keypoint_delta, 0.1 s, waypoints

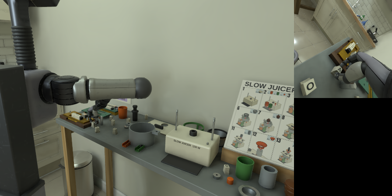R -292 459 1082, 0 100 0, -84 0 55, 12, tips 13 22 104, 13 56 105, 6 37 62, -9 34 56. Base. Camera 1331, 1 28 96, 100 -2 0

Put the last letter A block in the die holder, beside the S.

R500502500496499503504499498t500503500i500496500m500500500r500500500 B500500500
